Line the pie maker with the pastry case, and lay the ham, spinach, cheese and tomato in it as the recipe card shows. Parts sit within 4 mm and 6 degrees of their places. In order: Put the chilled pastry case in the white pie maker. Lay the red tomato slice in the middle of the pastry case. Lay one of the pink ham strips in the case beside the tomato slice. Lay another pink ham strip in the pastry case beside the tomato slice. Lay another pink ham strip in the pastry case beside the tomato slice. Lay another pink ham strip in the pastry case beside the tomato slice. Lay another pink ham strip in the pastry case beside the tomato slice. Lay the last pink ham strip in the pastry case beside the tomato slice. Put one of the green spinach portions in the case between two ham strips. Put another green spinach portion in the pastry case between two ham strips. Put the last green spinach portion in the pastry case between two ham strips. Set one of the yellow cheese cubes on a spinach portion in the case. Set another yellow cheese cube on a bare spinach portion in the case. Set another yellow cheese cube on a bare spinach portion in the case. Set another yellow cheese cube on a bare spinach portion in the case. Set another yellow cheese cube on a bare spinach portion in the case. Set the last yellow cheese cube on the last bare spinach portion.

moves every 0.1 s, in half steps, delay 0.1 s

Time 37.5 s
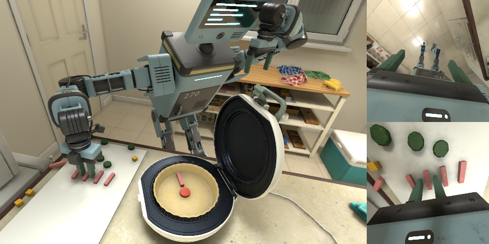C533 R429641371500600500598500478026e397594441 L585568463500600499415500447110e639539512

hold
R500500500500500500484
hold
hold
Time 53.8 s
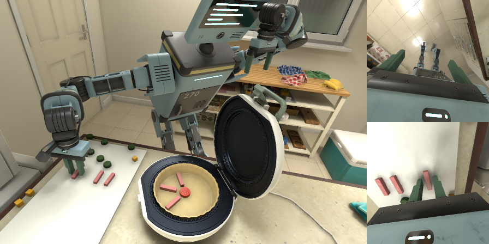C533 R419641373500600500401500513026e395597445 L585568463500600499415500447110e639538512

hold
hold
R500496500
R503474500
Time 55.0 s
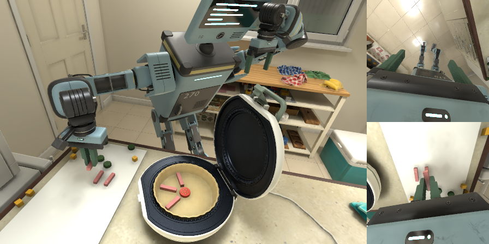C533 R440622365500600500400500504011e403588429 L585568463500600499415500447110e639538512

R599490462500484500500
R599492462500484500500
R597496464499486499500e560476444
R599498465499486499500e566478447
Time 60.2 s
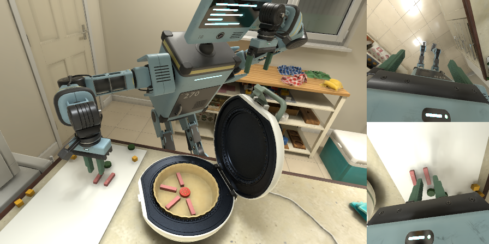C533 R439634369500600500401500516026e400592435 L585568462500600499415500447110e639539512

hold
hold
R501514501
R503530503
R501530501
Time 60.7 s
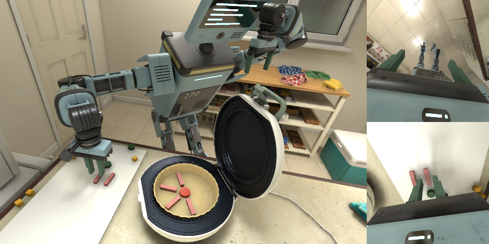C533 R439636369500600500401500516026e400592435 L585568463500600499415500447110e639539512

R500522500
R500514500
R500508500
hold
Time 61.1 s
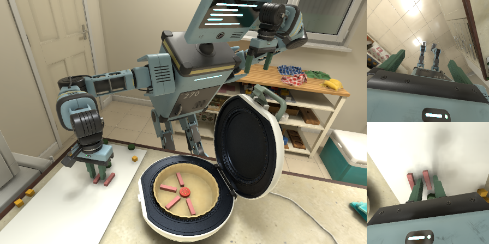C533 R439641369500600500401500516026e400592435 L585568463500600499415500447110e639539512

hold
R500500500500500500484
hold
hold
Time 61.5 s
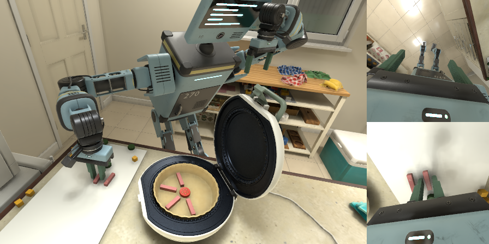C533 R439641369500600500401500516015e400592435 L585568463500600499415500447110e639539512

hold
R500500500500500500497
hold
R500496500
R503474500
R511448500
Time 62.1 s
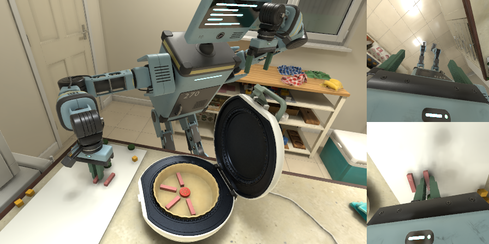C533 R439640369500600500401500516011e400592435 L585568463500600499415500447110e639539512

R535432495500504500500
R561430492500510500500
R583442489500516500500
R596458488501522499500
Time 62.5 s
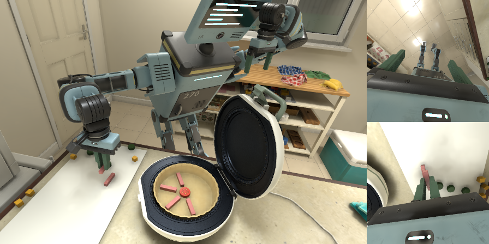C533 R448626368500600499402500521011e403589430 L585568463500600499415500447110e639538512

R602470488501524499500
R605478488500524500500
R606486486500526500500e560468441
R606490486500526500500e566472444
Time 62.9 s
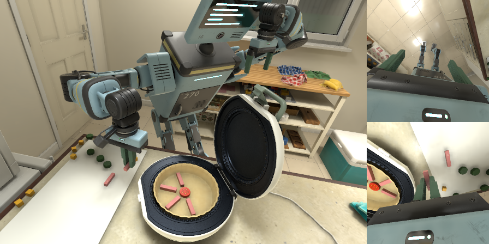C533 R473620365499600500409500541011e416579415 L585568463500600499415500447110e639538512

R609496486501524499500
R609496486500524497500
R606498486499526499500
R606500486500526500500
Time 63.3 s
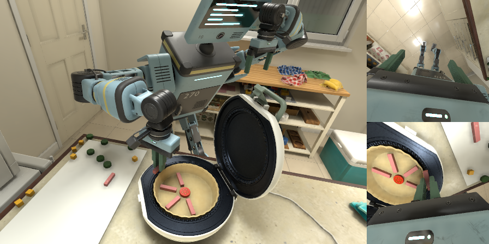C533 R494619362500600500416500555011e428574406 L585568462500600499415500447110e639538512

R603500486500522500500
R596500488500516500500e582488471
R576500491500510500500e565496480
R555500495
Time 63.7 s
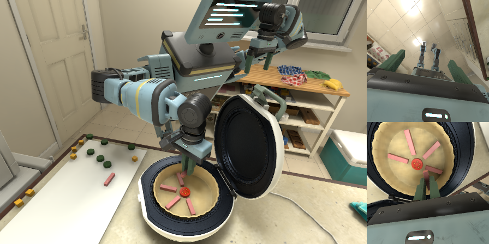C533 R515619360499600500426499567011e447569399 L585568463500600499415500447110e639539512

R528500497
hold
R499500499499500499500
R499498499
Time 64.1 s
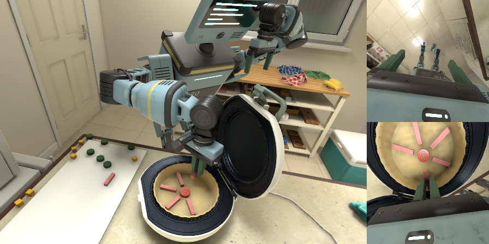C533 R520619359499600500426499567011e454568397 L585568463500600499415500447110e639538512

R500502500
R500518500
R500536500
R499542499
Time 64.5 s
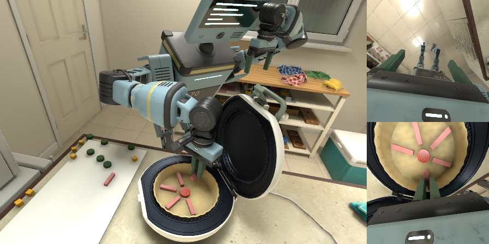C533 R520622359499600500426500568011e453569397 L585568463500600499415500447110e639538512

R501540499
R500532500
R500522500
R500514500
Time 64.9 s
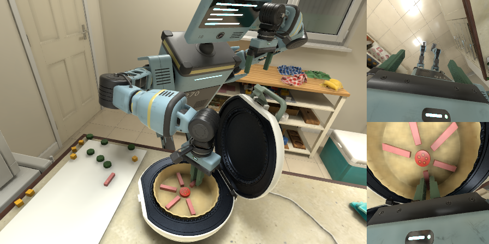C533 R520629359499600500426500567011e453571396 L585568462500600499415500447110e639538512

R500508500
hold
hold
R500502500501500499508
hold
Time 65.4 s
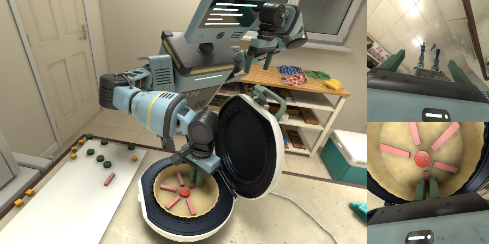C533 R520631359500600499426500567011e453572396 L585568463500600499415500447110e639538512

hold
hold
R499484501e497504500
R496456501
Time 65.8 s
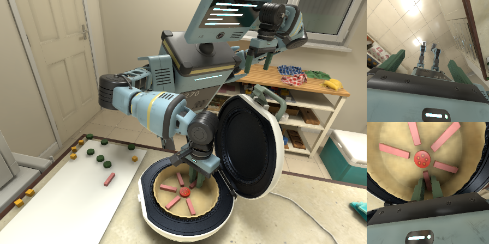C533 R520631359500600500426500568019e453572396 L585568462500600499415500447110e639538512

R470444502500498500500
R432450506500494500500
R400472511500488500500
R387488512500482500500
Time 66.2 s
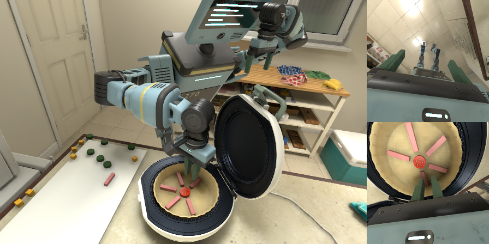C533 R513621360500600500425500566019e447570398 L585568463500600499415500447110e639539512

R386498514500478503500
R388500514500476503500e416530543
R388502514500476500507
R384504513500478500500
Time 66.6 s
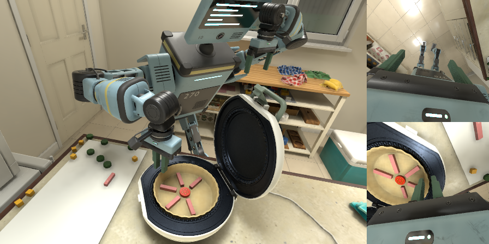C533 R489619362500600500416500554019e427574407 L585568463500600499415500447110e639539512

R387508512500478500500
R390516512500478503500
R395530512500478503500
R405544511500480500500
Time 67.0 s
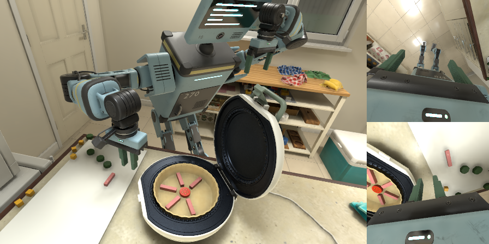C533 R465622365500600500408500539026e412582419 L585568463500600499415500447110e639539512

R428554508500486500500
R458554503501492501500
R483540500
hold
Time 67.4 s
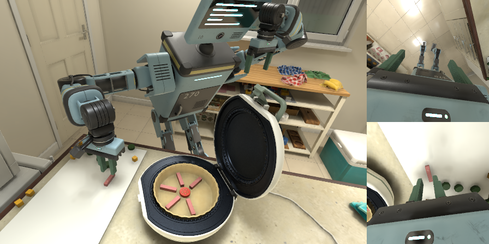C533 R449632367500600500404500528026e404589428 L585568463500600499415500447110e639539512

R500502500
hold
hold
R501516501500498500500
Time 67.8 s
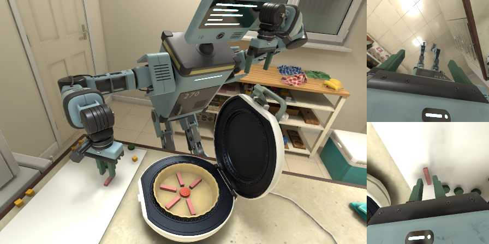C533 R448634367500600500404500528026e404589429 L585568463500600499415500447110e639539512

R503530503
R503530503500498500500
R501522501
R500514500
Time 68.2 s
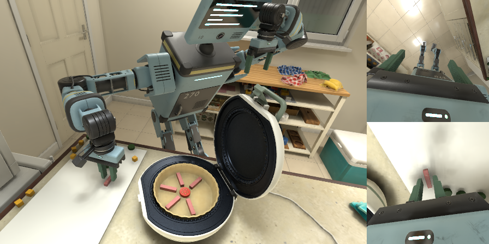C533 R449639368500600500404500526026e403590429 L585568463500600499415500447110e639539512

R500508500500500500484
hold
hold
hold
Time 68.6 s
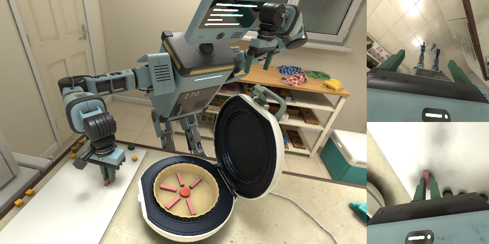C533 R449641368500600500404500526011e403590429 L585568463500600499415500447110e639539512

R500496500
R501478499
R504458499500502500500
R520440494500508500500
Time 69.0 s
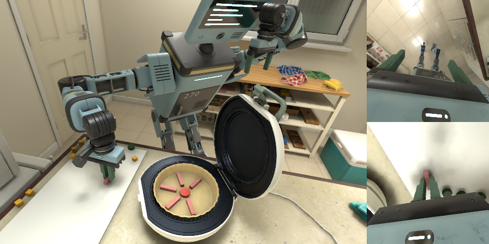C533 R449638367500600500404500526011e403590429 L585568462500600499415500447110e639539512

R538432490500516500500
R558438484500532500500
R573450479500546500500
R585464476500554500500e549464447
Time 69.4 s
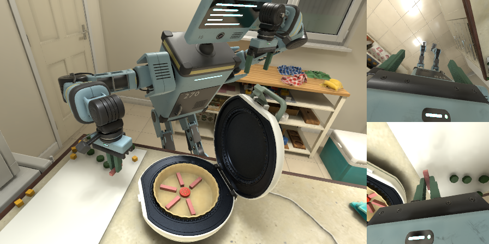C533 R458625365500600500410500543011e408585423 L585568463500600499415500447110e639539512

R589476475500558500500e556472446
R590486476501560499500e560470450
R589490475501560499500e562470454
R589494475500560500500
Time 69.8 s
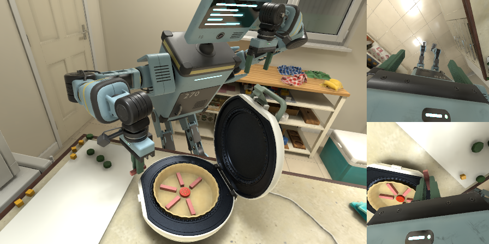C533 R477620359500600500436500577011e420577412 L585568462500600499415500447110e639538512

R592498475499560499500
R592500475499560499500
R590498474500560500500
R590500474501560499500
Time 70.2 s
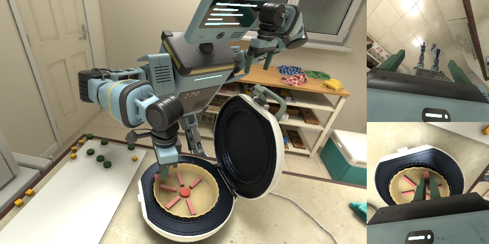C533 R497619354499600500476500597011e435571403 L585568463500600499415500447110e639538512

R589500475500558497500e585490471
R585500476500548500500e583494478
R579500479500536500500e578498484
R562500482499520499500
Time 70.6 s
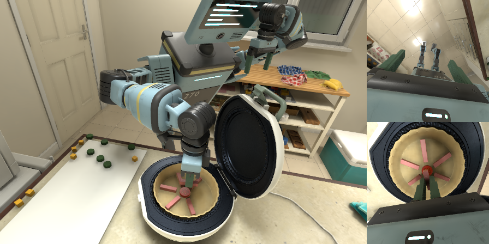C533 R516619349499600501515499599011e454568397 L585568462500600499415500447110e639539512

R542500488499508499500
R521500493
hold
R500500500500500500500
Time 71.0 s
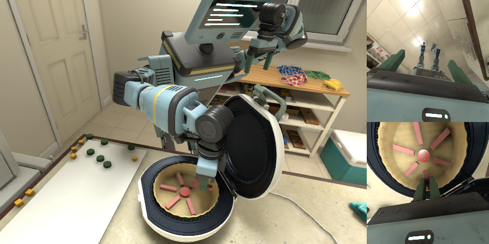C533 R524619346500600500522500598011e465568395 L585568463500600499415500447110e639539512

hold
R500502500
R501520501
R501538501
R501542501
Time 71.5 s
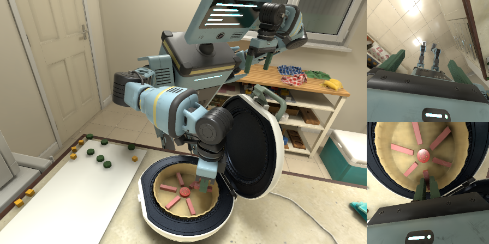C533 R524622347500600500522500598011e465569395 L585568463500600499415500447110e639539512

R500536500
R500530500
R500522500
R501514499
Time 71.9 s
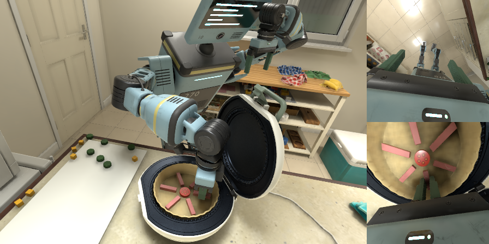C533 R524629347500600500522500598011e464571394 L585568463500600499415500447110e639539512

R500508500
hold
hold
R500502500500500500508
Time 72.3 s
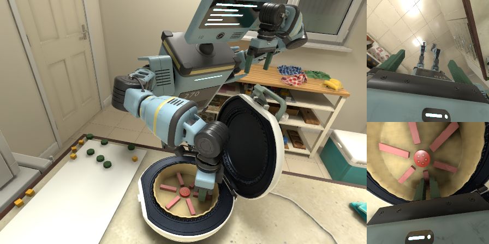C533 R524631347500600500522500598011e464572394 L585568463500600499415500447110e639539512

hold
hold
hold
R500496500
R500472500e499496501
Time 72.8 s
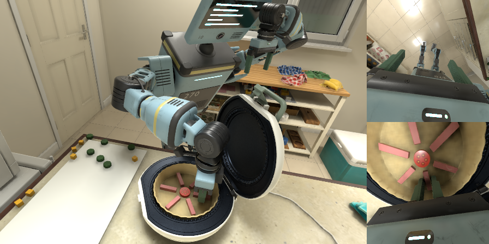C533 R524631347500600500522500598019e464572394 L585568463500600499415500447110e639539512

R493448504
R463446517
R431458533500496500500
R409478542500494500500
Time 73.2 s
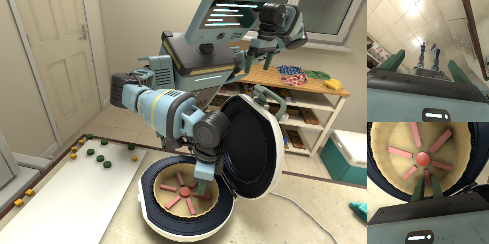C533 R521622348500600500521500598019e460569395 L585568462500600499415500447110e639539512

R404492546500492500500e394510531
R404500546501488501500e399522535
R404500546501486501523
R404500546501488501500
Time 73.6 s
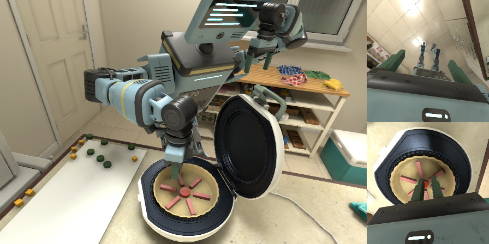C533 R501620358500600500515500599019e438570402 L585568463500600499415500447110e639539512

R404500546501488501500
R404500546501486501500
R404500546500486500500
R404502546500488500500
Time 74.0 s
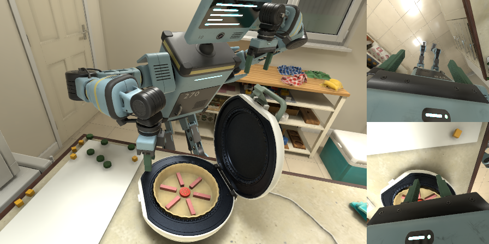C533 R481619368500600500505500600042e419576413 L585568463500600499415500447110e639539512

R404504546501488501500
R404506546501488501500
R404508546501488501500
R406514545501488501500e454552575
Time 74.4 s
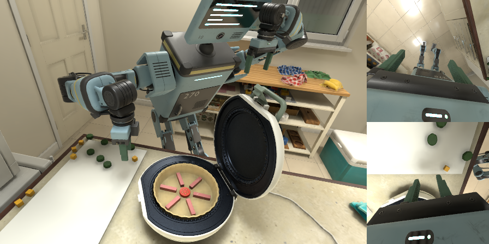C533 R460620378500600500496500600042e405587427 L585568463500600499415500447110e639539512

R409520545501488501500e463546575
R414532542501490501500e465542581
R425542536500492500500e471524578
R449544523e478504562
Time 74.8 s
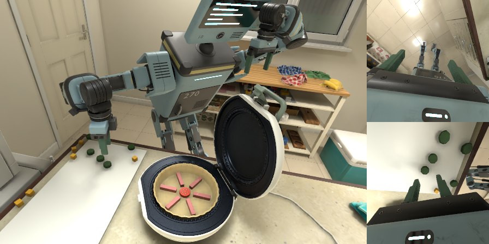C533 R438626389500600500487500599042e395599448 L585568463500600499415500447110e639539512

R473540513e488498538
R490524504
hold
hold
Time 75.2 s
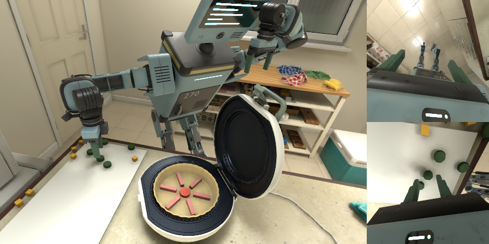C533 R433633391500600500485500599042e393599454 L585568463500600499415500447110e639538512

hold
R503516500
R503530500
R501530501
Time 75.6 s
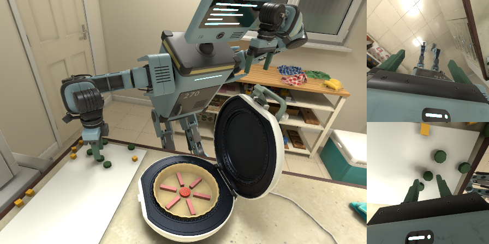C533 R433635391500600500486500599042e393599454 L585568463500600499415500447110e639538512

R499522501
R500514500
R500508500
hold
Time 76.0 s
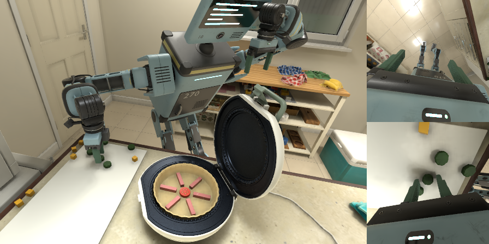C533 R433639391500600500486500599042e393599455 L585568463500600499415500447110e639538512

hold
R500500500500500500483
hold
hold
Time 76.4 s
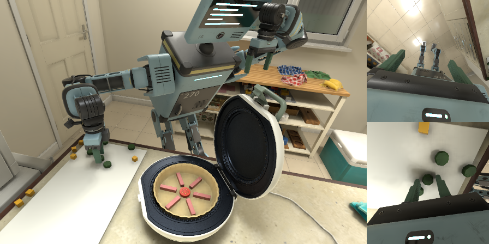C533 R433639391500600500486500599027e393599455 L585568463500600499415500447110e639538512

hold
R501496499
R504472499
R510446496500498500500
